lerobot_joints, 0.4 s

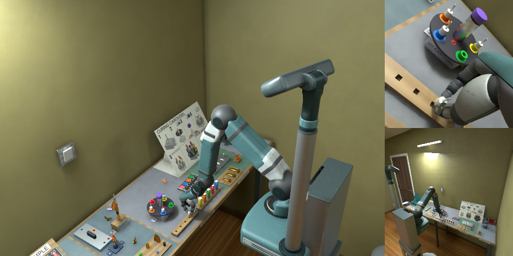R joints -3 44 126 -21 0, 506 35 55, -11 -1 -99, 99 4 -11, 1, tips 15 36 124, 16 59 125, 7 44 70. Torso joints 718. Base. Camera -366 1065 1317, 54 -67 -51, -79 -61 -4
{"j1.pos": -2.5, "j2.pos": 44.2, "j3.pos": 126.4, "j4.pos": -21.1, "j5.pos": 0.0, "grip.pos": 1, "thumb_x.pos": 15.0, "thumb_y.pos": 35.5, "thumb_z.pos": 124.1, "index_x.pos": 15.6, "index_y.pos": 59.2, "index_z.pos": 125.3, "middle_x.pos": 6.5, "middle_y.pos": 44.1, "middle_z.pos": 69.7, "t1.pos": 717.7, "forward.pos": 0.0, "left.pos": 0.0, "turn_left.pos": 0.0}

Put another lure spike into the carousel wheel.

{"j1.pos": -3.8, "j2.pos": 36.9, "j3.pos": 120.1, "j4.pos": -7.6, "j5.pos": 0.0, "grip.pos": 0, "thumb_x.pos": 15.6, "thumb_y.pos": 41.0, "thumb_z.pos": 122.6, "index_x.pos": 16.6, "index_y.pos": 52.8, "index_z.pos": 123.8, "middle_x.pos": 6.5, "middle_y.pos": 44.1, "middle_z.pos": 65.8, "t1.pos": 717.6, "forward.pos": -0.2, "left.pos": 0.0, "turn_left.pos": 0.0}
